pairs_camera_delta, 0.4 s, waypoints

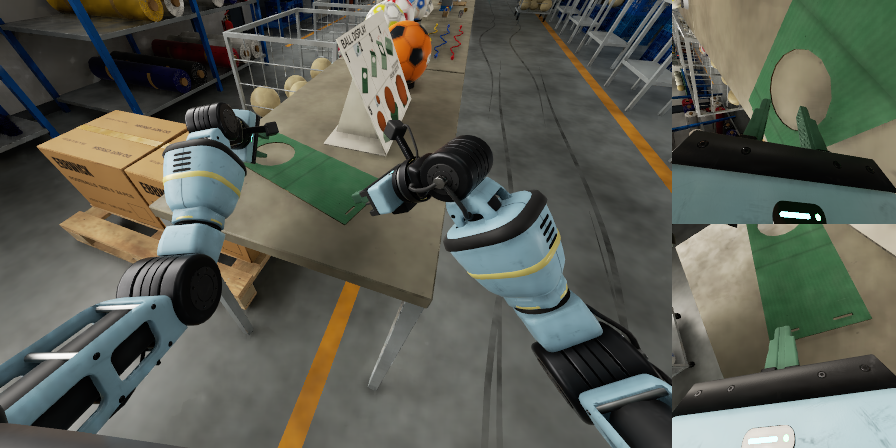R 47 -55 514, -53 9 84, 69 -53 49, 0. L -197 -211 690, 17 -11 98, -14 98 13, 38. Base. Camera 1204, 0 -68 -74

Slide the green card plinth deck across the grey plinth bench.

R: position x=-1 y=+0 z=+0 | L: position x=+3 y=+9 z=+6 rotation rx=+0.0 ry=+0.3 rz=+0.4 | base forward=+0 left=+0 turn_left=+0.0
